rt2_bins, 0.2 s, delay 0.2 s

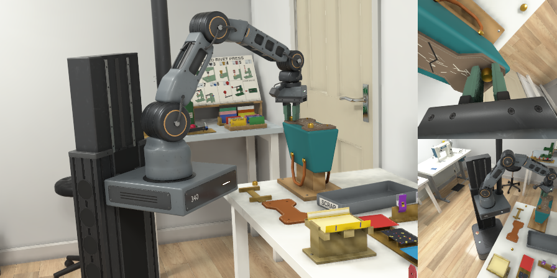R 251 455 239, -1 1 -100, -100 -6 0, 18. Base. Camera 1115 -1376 543, -54 82 -18, 84 54 -6

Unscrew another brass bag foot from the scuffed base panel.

0 128 128 128 127 128 219 255 128 128 128
